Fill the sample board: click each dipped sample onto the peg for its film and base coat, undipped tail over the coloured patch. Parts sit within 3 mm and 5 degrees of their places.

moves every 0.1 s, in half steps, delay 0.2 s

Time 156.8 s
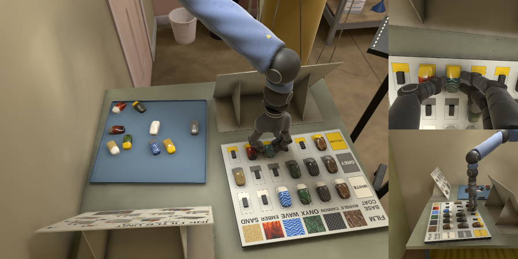C552 R551709391505600500599495511026t500476676i515524678m485524678e475583460

R502484501t500495500i500505500m500506500
R502468501t500494500e501480498
R499456504i500503500e496476501
R479462507t500498500
R457476507i500501500
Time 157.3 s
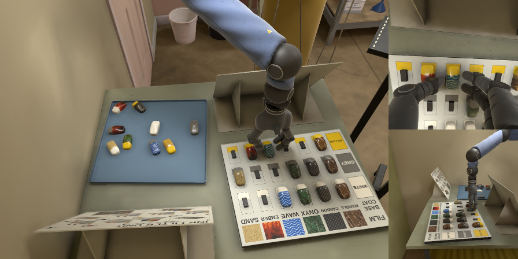C552 R551704391505600500599495511038t500469676i515529678m485530678e474581460

R431486508502502501500
R414490512
R403494515499502502500e449494548
R398496516499502502500e451492549
R401496514499502502500
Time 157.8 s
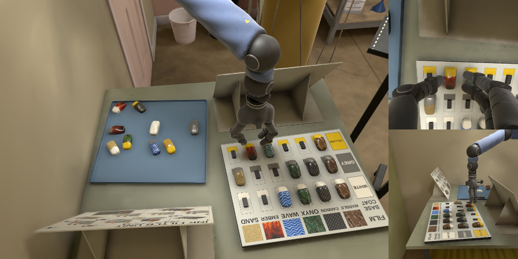C552 R534700393504600501599495510040t500468676i515530678m485530678e466578468

R399496514
R398498516499502502500
R396496515
R394496515501502502500e468494541
R397496513
